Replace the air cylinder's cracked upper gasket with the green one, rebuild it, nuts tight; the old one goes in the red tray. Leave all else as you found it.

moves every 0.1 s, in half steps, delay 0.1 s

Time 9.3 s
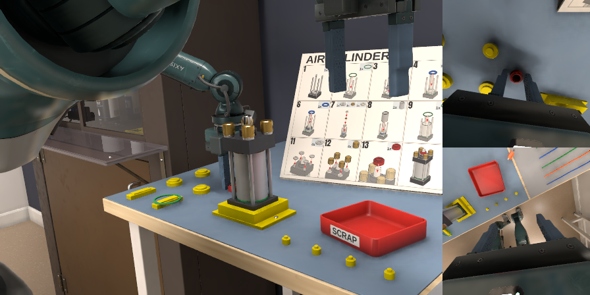C513 R539517381500600500548500412082e548462306 L502577482500600500568500426034e435487487

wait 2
L500484500
L500462500
L500430500
L501406498
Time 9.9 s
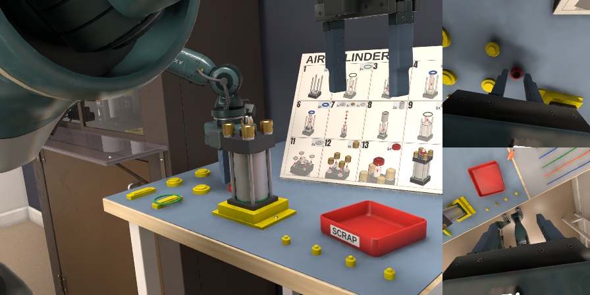C513 R539517381500600500548500412082e548462306 L501572482500600500568500426034e434485487

L501388498
L501380498500502500500e483436499
L502376495500506500500
L507378484499512502500
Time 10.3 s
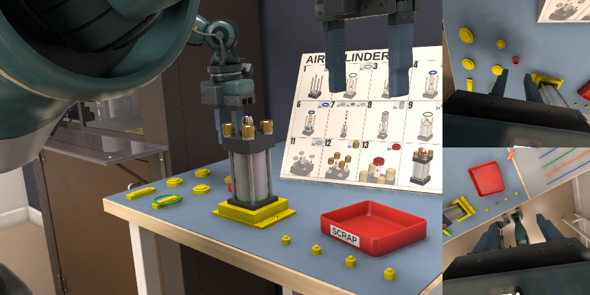C513 R539517381500600500548500412082e548462306 L502549482501600500567500426034e430474488

L518390460499526502500
L529410434499544502500
L537440409500562500500
L546466396500572500492e556480466
